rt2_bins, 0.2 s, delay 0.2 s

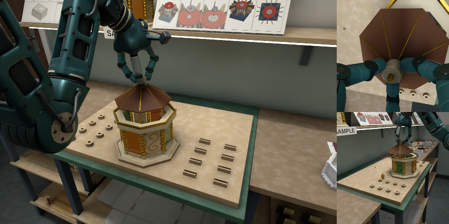R 404 -163 1035, 19 -11 -98, -58 79 -20, 22, tips 0 -19 151, 17 10 151, -16 9 151. Base. Camera -156 -240 1242, 87 1 -49, 0 -100 -1

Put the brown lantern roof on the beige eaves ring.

0 126 128 123 128 128 128 243 128 128 128 128 128 128 127 128 128 128 128 128
